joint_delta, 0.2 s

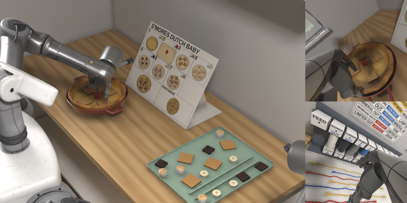R joints 64 71 -38 81 -115 80 -145, 714 -409 237, 0 0 -100, 97 -26 0, 104, tips 9 -10 133, 25 112 135, 7 113 135, -11 113 131. L joints 66 92 -82 120 68 -98 145, 507 563 102, 0 0 -100, 18 -98 0, 31, tips 13 -18 134, 16 -83 135, 6 -47 79, -11 -43 70. Torso joints 687. Base. Camera -81 -942 1163, 39 72 -57, 87 -48 -1

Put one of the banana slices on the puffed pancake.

R499501500501500500501500 L514450510518480479489501t500501500i500500500m500500501r500500501 B500500500
